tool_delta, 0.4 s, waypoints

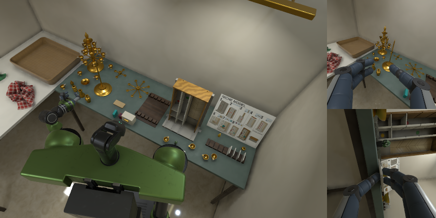R 208 1473 562, 51 -9 85, -5 -100 -8, 2, tips 0 -10 146, 12 9 147, -12 9 147. L -513 1054 796, -12 34 93, 99 0 13, 34, tips 0 26 145, 12 -25 147, -12 -25 146. Base. Camera 2276, 5 83 56, 100 -6 0

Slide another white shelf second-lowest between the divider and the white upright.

R500505500500500500498t500523487i500483491m500484492 L500500500500500500499t500500500i500500500m500500500 B500500500
